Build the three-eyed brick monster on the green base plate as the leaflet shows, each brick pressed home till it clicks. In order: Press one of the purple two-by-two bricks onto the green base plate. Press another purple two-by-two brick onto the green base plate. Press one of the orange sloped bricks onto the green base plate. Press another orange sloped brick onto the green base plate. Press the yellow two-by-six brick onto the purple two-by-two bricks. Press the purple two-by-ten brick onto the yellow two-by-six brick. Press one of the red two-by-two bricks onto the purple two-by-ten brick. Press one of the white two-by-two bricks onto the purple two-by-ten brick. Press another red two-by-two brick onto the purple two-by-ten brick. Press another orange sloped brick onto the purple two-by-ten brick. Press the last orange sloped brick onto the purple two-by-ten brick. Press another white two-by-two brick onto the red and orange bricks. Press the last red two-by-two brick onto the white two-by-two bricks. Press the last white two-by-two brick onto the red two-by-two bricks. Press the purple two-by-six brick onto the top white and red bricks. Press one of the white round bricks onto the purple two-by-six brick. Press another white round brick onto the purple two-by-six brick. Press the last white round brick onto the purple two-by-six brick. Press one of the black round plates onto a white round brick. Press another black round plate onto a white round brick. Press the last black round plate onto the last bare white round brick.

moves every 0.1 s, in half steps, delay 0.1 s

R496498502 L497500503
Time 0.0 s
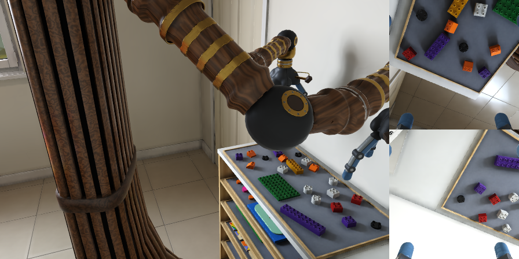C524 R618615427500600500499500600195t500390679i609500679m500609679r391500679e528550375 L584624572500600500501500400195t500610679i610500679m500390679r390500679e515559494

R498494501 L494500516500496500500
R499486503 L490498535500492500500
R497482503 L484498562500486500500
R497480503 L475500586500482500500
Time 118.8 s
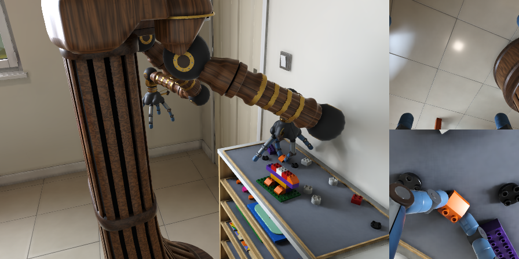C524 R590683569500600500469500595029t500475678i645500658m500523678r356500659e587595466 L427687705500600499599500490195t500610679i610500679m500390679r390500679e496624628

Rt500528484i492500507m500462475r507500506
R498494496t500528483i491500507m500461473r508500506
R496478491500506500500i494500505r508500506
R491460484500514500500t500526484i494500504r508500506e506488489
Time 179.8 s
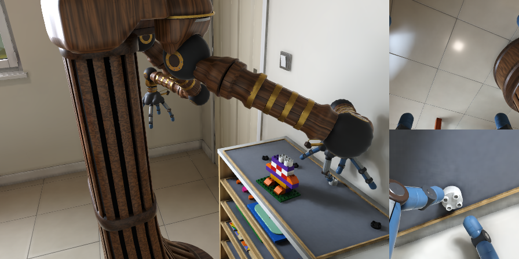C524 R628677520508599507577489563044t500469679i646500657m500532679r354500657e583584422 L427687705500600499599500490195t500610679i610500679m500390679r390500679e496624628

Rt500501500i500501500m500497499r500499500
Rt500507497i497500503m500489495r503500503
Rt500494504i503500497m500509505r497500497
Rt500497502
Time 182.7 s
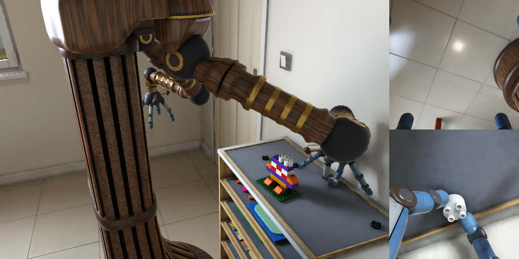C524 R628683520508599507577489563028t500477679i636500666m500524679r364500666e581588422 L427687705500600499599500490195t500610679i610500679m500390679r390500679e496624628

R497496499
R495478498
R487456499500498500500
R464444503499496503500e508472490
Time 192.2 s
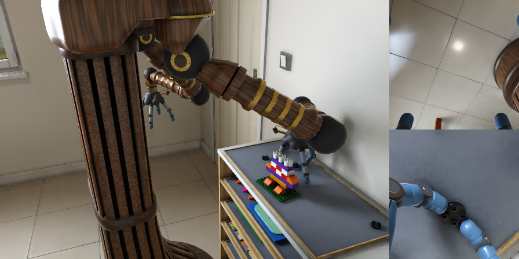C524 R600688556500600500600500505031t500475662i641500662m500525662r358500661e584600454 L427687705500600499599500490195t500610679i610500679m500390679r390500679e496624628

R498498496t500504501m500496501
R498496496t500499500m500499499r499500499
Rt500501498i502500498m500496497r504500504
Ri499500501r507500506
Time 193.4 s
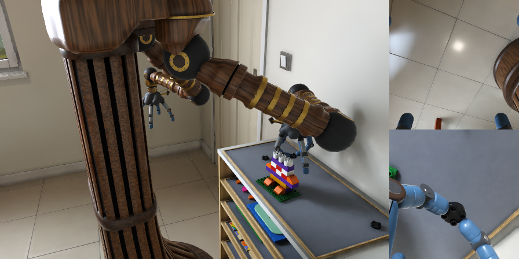C524 R594670549501600500599499513025t500477662i631500669m500522662r371500670e587592445 L427687705500600499599500490195t500610679i610500679m500390679r390500679e496624628

R453426449499482503500e503466457
R450426448498482501500i498500501e502466460
R449432444496480502500e501466458
R447452441497480503500e495474454
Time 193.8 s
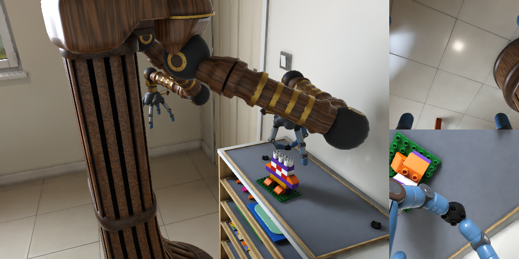C524 R582652537501600501596498529025t500477662i627500671m500522662r373500671e587583430 L427687705500600499599500490195t500610679i610500679m500390679r390500679e496624628

R445476441499480503500e488484453
R458500455499484503500
R474514472499490503500
R487514486
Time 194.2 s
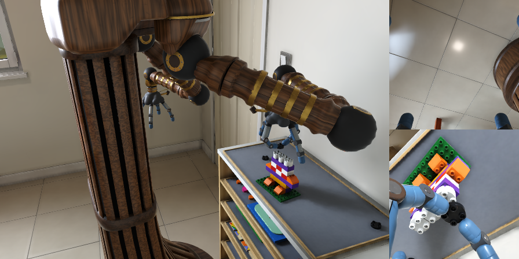C524 R573648526501600501591499541025t500477662i627500672m500522662r373500671e584581422 L427687705500600499599500490195t500610679i610500679m500390679r390500679e496624628

R496506495498498501500
hold
hold
R497502499499500503500
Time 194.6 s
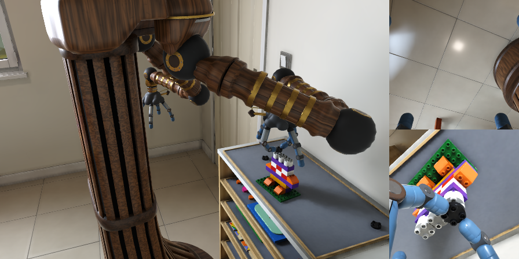C524 R572650525500600500590500543025t500477662i627500672m500522662r373500671e584582422 L427687705500600499599500490195t500610679i610500679m500390679r390500679e496624628

R497506499500500504500
R497506499
R497504497
R498504496
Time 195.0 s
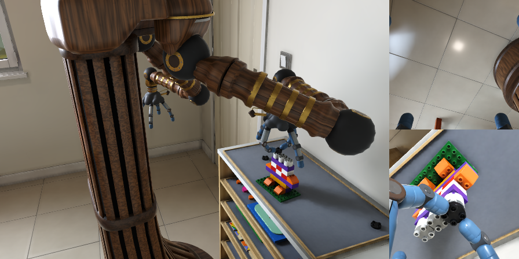C524 R571651525498600500590502543025t500477662i627500672m500522662r373500671e583582422 L427687705500600499599500490195t500610679i610500679m500390679r390500679e496624628

R499504498
hold
R497502499
hold
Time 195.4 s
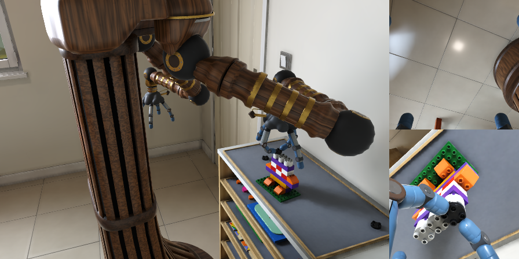C524 R571651525498600500590502543025t500477662i627500672m500522662r373500671e583583422 L427687705500600499599500490195t500610679i610500679m500390679r390500679e496624628

hold
Rt500503498m500496498
R499502498t500505497i498500501m500492497r502500501
R499508498t500506496i494500503m500491495r506500503
R499512498i493500504r508500504
R499516498i493500504r508500504
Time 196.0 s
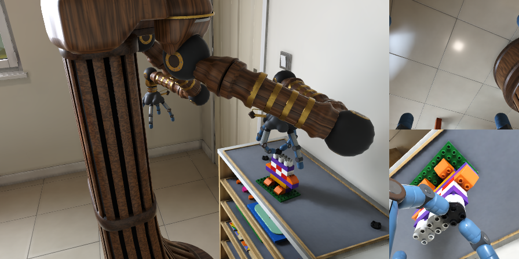C524 R571652525498600500590502543025t500478662i625500672m500522662r375500672e583583422 L427687705500600499599500490195t500610679i610500679m500390679r390500679e496624628

R499518498i494500503
Rm500491496r504500502
hold
R499506498
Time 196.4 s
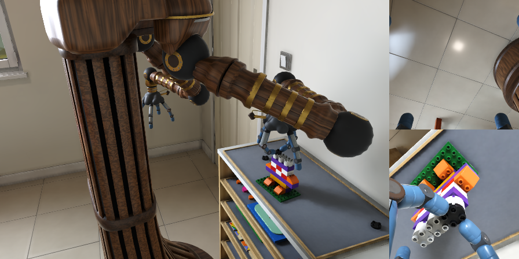C524 R571653525498600500590502543026t500477661i617500677m500523661r383500676e583584422 L427687705500600499599500490195t500610679i610500679m500390679r390500679e496624628

R498498496
hold
R499500498i499500500m500490495
hold
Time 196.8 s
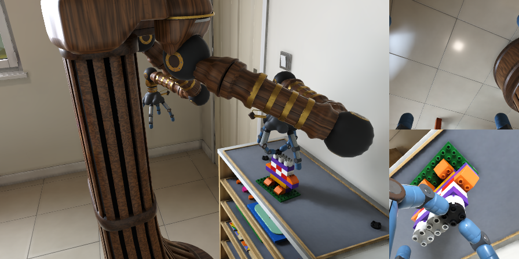C524 R571652525498600500590502543025t500477662i615500677m500522662r384500677e583584422 L427687705500600499599500490195t500610679i610500679m500390679r390500679e496624628

hold
R497500499t500505497m500493496
R497498499t500502499m500497499
Rt500499500m500501500
R499496498t500498500
R499478507500494500500t500497500m500503500
R498466521500486500500t500495500i509500496m500506500r492500496
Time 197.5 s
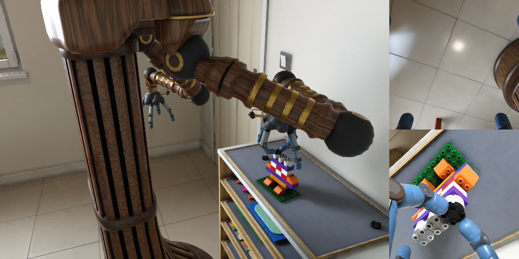C524 R571652525498600500590502543027t500476662i615500677m500522662r384500677e583583422 L427687705500600499599500490195t500610679i610500679m500390679r390500679e496624628

R499486551500466500500t500495500i516500491m500507500r481500490e533478558
R500516577501448497500i517500491r480500488e537484587
R498544584501446497500i516500490m500503501r483500488e530498592
R499560580502448499500i513500491r488500491
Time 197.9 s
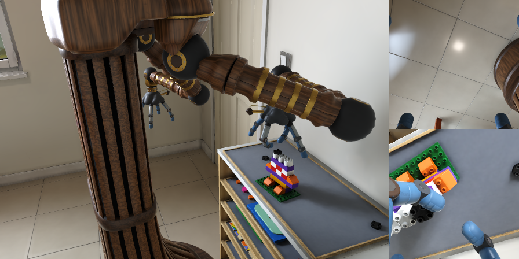C524 R571653541499600499570502571039t500471662i633500667m500529662r364500666e591580439 L427687705500600499599500490195t500610679i610500679m500390679r390500679e496624628

R497566576502448499500i512500491r490500492
R496568574502450499500
R499568575504450498500i505500496
R501568574504450498500r496500497e501512581
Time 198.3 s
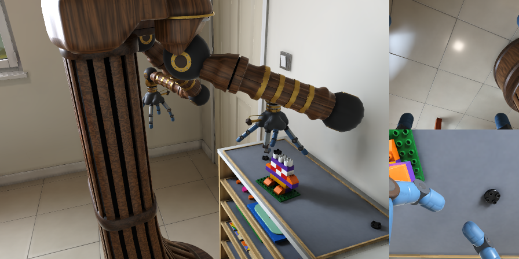C524 R571666556499600498542502591040t500470662i645500659m500530663r357500660e593582453 L427687705500600499599500490195t500610679i610500679m500390679r390500679e496624628

R499566571504452498500e499510580
R498558564504458498500r496500497e494512570
R498548545504468498500r499500499
R500536524504480498500
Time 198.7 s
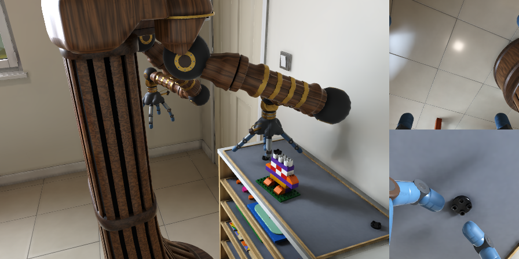C524 R571680571500600499509501600040t500470662i646500658m500530663r353500657e592585471 L427687705500600499599500490195t500610679i610500679m500390679r390500679e496624628

R500518509
R500504500502498499500r498500498
hold
hold
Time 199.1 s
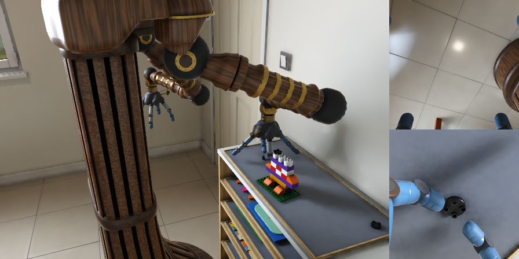C524 R571684574500600500502500600040t500470662i646500658m500530663r356500660e591586475 L427687705500600499599500490195t500610679i610500679m500390679r390500679e496624628

R499514498t500502501m500497500r498500498
R499528498500502500500t500508501m500491500
R497522499t500501500m500498499
R499508498t500503498i498500502m500495497r500500499
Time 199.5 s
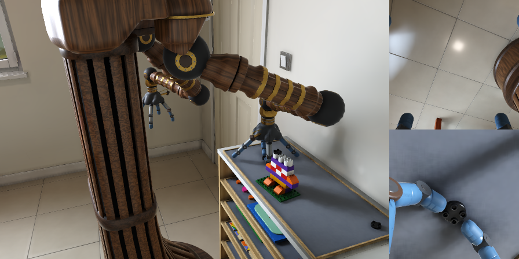C524 R571688574500600500503500600031t500475663i646500658m500525663r357500660e590588475 L427687705500600499599500490195t500610679i610500679m500390679r390500679e496624628

R501498497t500504500i500500499m500496500r497500497
Rt500504500m500496501
Rt500501500m500497501
Ri503500498m500498498r496500496
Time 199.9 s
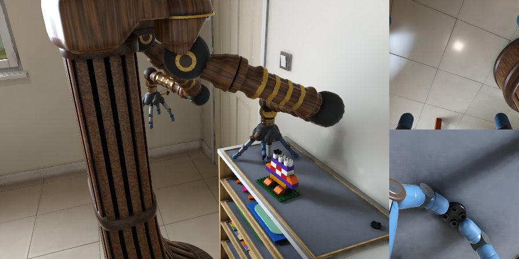C524 R571688574500600500503500600026t500477663i642500661m500523663r359500662e590589475 L427687705500600499599500490195t500610679i610500679m500390679r390500679e496624628

Rt500501498i501500500m500497497r500500499
R499494498i498500502r503500502
R498472496t500504498i494500505m500497498r503500502
R500448489500504500500t500503499i494500505r501500501e512472492
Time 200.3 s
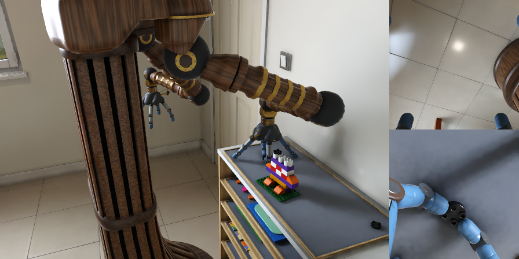C524 R571685574500600500503500600025t500477662i640500663m500522662r366500667e591588475 L427687705500600499599500490195t500610679i610500679m500390679r390500679e496624628

R501434464500518500500e514470463
R503428437500534500500i497500502r497500498e512476433
R502426422500542500500r499500499e508480420
R503426420500542500500e504482417
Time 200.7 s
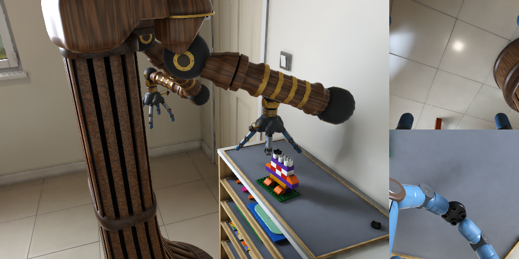C524 R572670563501600500525499597025t500477662i635500667m500522662r365500667e593582462 L427687705500600499599500490195t500610679i610500679m500390679r390500679e496624628

R505428419499542503500i497500502e499482419
R505428419499544503500i496500503r502500501e495480421
R503430420498544501500i496500503r503500502e493478422
R503432420498544501500e489480422
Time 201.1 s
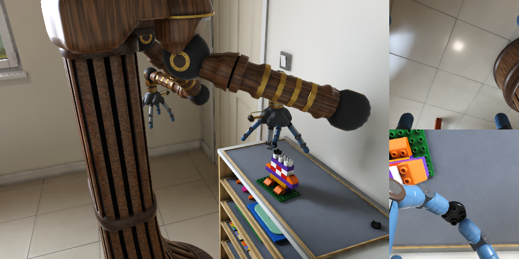C524 R573654545501600501555499584025t500477662i632500669m500522662r367500668e592577442 L427687705500600499599500490195t500610679i610500679m500390679r390500679e496624628

R504444411498548501500i499500500r504500502e479488415
R505460404498552501500e470496408
R505482404499552503500e461504408
R506498410499548503500i497500502r503500502
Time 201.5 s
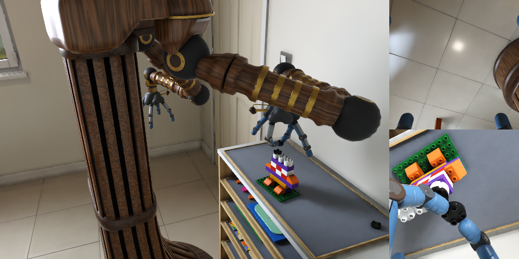C524 R575645525501600501582499557025t500477662i630500669m500522662r371500670e586576421 L427687705500600499599500490195t500610679i610500679m500390679r390500679e496624628

R503518437498532501500
R499528470498516501500
R500520491
hold
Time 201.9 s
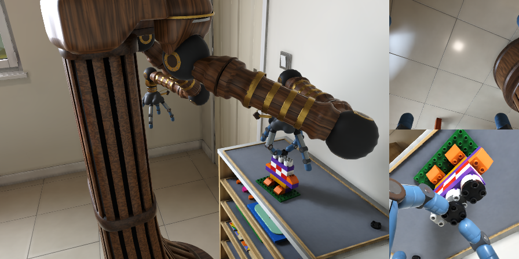C524 R575649517500600501590500543025t500477662i628500671m500522662r373500672e580579412 L427687704500600499599500490195t500610679i610500679m500390679r390500679e496624628

hold
hold
R496502502499500503500
R496506506500502504500
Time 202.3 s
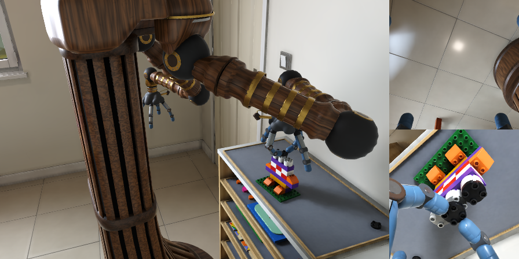C524 R575650517499600500590501543025t500477662i627500672m500522662r373500672e580580413 L427687705500600499599500490195t500610679i610500679m500390679r390500679e496624628

R497506503499502503500
hold
R497502499
hold
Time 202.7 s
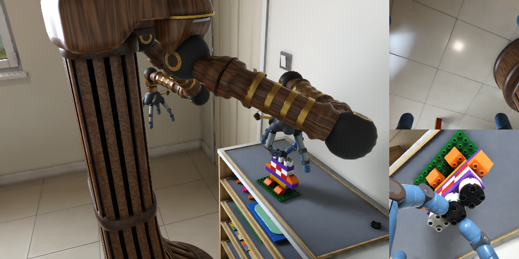C524 R575651518498600499591502542025t500477662i627500672m500522662r374500672e580581414 L427687705500600499599500490195t500610679i610500679m500390679r390500679e496624628

R499502498
R499504498
hold
hold
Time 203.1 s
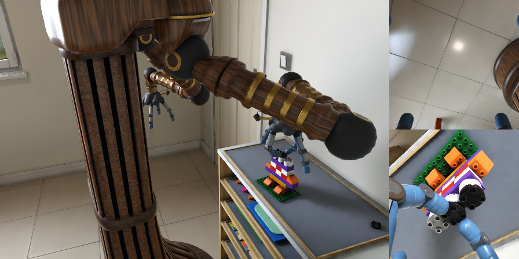C524 R575652518498600499591502542025t500477662i627500672m500522662r374500672e580581414 L427687705500600499599500490195t500610679i610500679m500390679r390500679e496624628

Rt500503499m500495498
R499502498t500505497i499500501m500492496r502500501
R499508498t500506496i497500502m500491494r504500502
R497512499i496500502r506500503
R499516498r506500503
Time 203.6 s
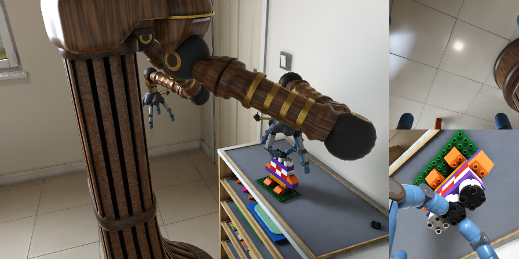C524 R575652518498600499591502542025t500477662i625500673m500522661r377500673e580581414 L427687705500600499599500490195t500610679i610500679m500390679r390500679e496624628

R499516498t500506497i497500501r506500503
R499514498i496500502m501490496r505500502
Ri495500502m500490496
R499506498i495500502r502500501
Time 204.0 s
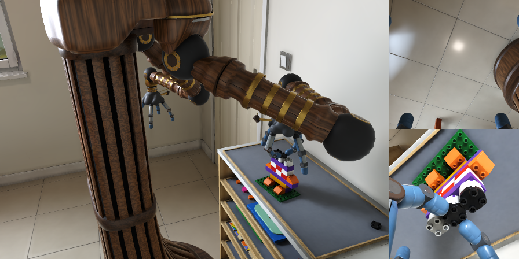C524 R575653518498600499591502542026t500477661i621500675m500523661r383500676e580582414 L427687705500600499599500490195t500610679i610500679m500390679r390500679e496624628

R499498498
Ri497500501
hold
hold
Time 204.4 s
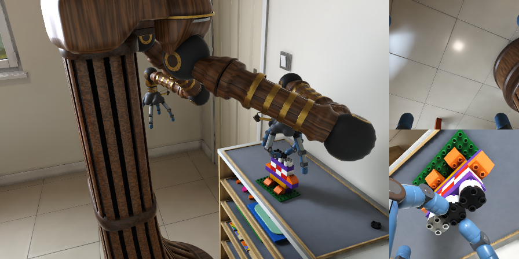C524 R575652518498600499591502542025t500477662i616500677m500522662r384500677e580582414 L427687705500600499599500490195t500610679i610500679m500390679r390500679e496624628

hold
R499500498t500503498m500495497
R497498499t500499500m500499500
Rm500501500
R499496498t500498500m500502500
R507478490500498500500t500497500m500503500
R517462479500496500500t500494500i512500494m500506500r489500494e503468483
R542468457500490500500i517500491m500506500r483500491e492462462
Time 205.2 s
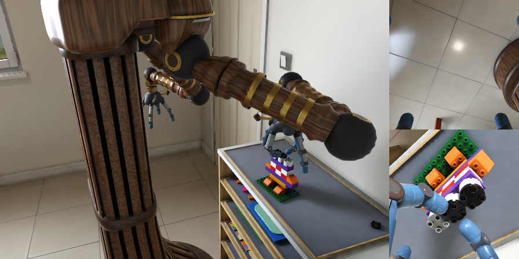C524 R576649517498600499590502543030t500475662i616500677m500524662r384500677e580578412 L427687705500600499599500490195t500610679i610500679m500390679r390500679e496624628

R565480436500482500500i517500490r483500490e479460444
R576488426502480499500i516500489m500503501r484500489e470464439
R578490425502482499500i513500491r486500489e471466445
R576498426499482498500r489500491e472472453
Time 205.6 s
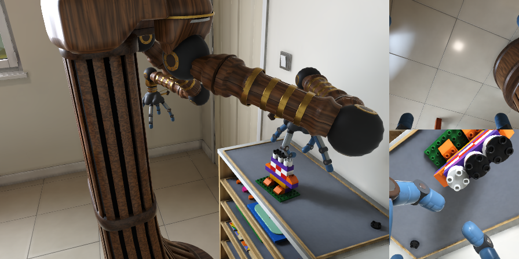C524 R588645505498600500585502553039t500471662i634500667m500529662r366500667e576572402 L427687705500600499599500490195t500610679i610500679m500390679r390500679e496624628

R575508427499480498500i507500495e474478461
R574524430499482498500r497500497e477488469
R572538430499482498500i502500498r498500499e480496476
R566550437501484497500i501500499
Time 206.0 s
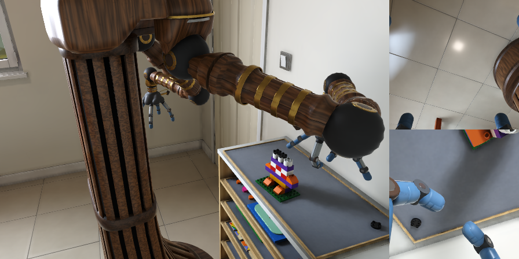C524 R606647489498600500576502565040t500470662i645500659m500530663r355500658e569567392 L427687705500600499599500490195t500610679i610500679m500390679r390500679e496624628

R560560442501486497500
R558568443499486498500
R559568445498486496500
R557568446500486496500e498518505
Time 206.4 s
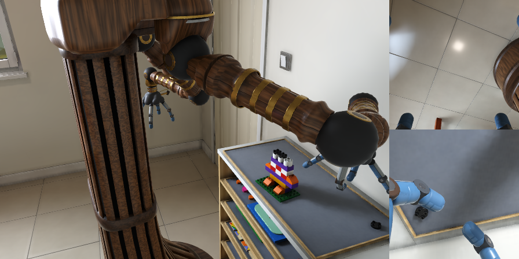C524 R622662474498600500566501575040t500470662i646500658m500530663r354500657e565572390 L427687704500600499599500490195t500610679i610500679m500390679r390500679e496624628

R556566444501486497500
R553564448499486498500
R549560454498486496500
R535548467500490496500
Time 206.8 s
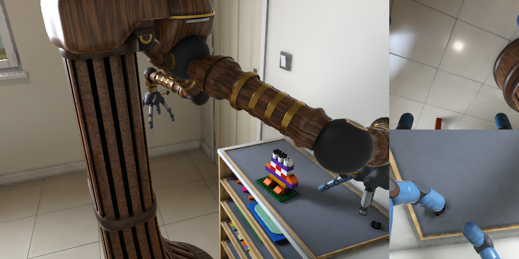C524 R633676463498600500559501581040t500470662i646500658m500530663r354500657e565575391 L427687704500600499599500490195t500610679i610500679m500390679r390500679e496624628

R521536479
R507520492499498498500
hold
hold
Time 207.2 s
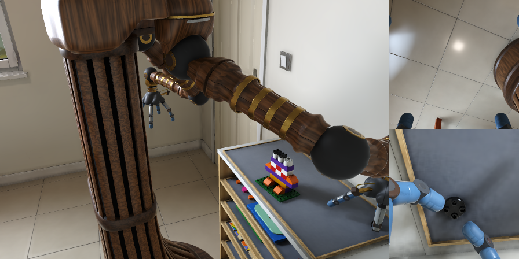C524 R639684458499600500554500584040t500470662i646500658m500530663r354500657e565579393 L427686704500600500599500490195t500610679i610500679m500390679r390500679e496624628

hold
hold
hold
R496496502
hold
